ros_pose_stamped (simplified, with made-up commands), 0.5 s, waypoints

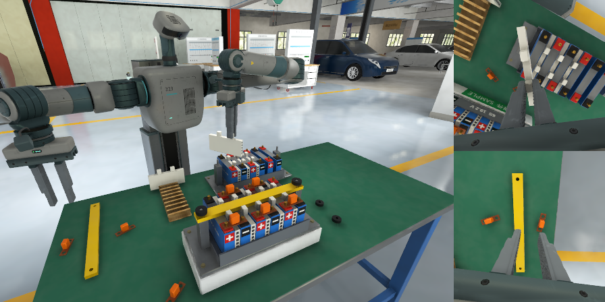R 397 -542 178, 0 0 -100, -38 -92 0, 32. L 473 5 244, 0 -1 -100, -33 94 -1, 12. Base. Camera 1059 -518 538, -69 59 -42, 65 76 -2
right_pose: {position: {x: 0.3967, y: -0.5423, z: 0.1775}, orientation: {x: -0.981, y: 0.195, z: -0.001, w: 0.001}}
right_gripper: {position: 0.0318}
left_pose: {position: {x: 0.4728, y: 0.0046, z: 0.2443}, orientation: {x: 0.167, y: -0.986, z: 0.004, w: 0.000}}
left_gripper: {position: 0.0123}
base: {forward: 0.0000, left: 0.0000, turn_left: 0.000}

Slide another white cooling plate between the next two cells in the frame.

right_pose: {position: {x: 0.3966, y: -0.5423, z: 0.1775}, orientation: {x: -0.981, y: 0.195, z: -0.001, w: 0.001}}
left_pose: {position: {x: 0.4974, y: 0.1296, z: 0.2514}, orientation: {x: -0.105, y: -0.995, z: 0.001, w: 0.000}}
left_gripper: {position: 0.0003}
base: {forward: -0.0003, left: 0.0000, turn_left: 0.000}
